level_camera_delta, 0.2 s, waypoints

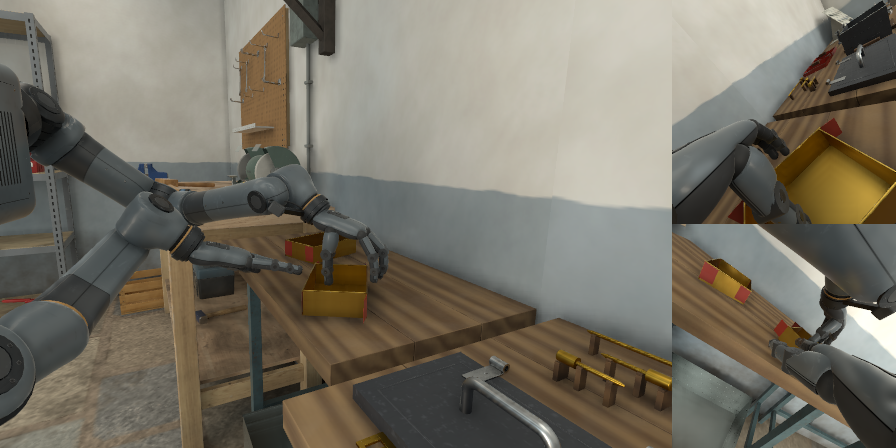R -171 270 661, 22 97 7, 92 -23 31, 49, tips 72 87 86, 34 146 93, 6 159 94, -23 155 80. L 39 225 674, 20 97 -11, -94 22 26, 78, tips 16 8 123, 27 -83 126, 6 -90 124, -17 -94 122. Base. Camera 272, 0 18 98, 100 -1 0

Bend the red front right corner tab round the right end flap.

R504468484502504500499t500500500i500500500m500498502r501493512 L495465506503514502501t500493501i501494500m500500500r500501500 B500500500
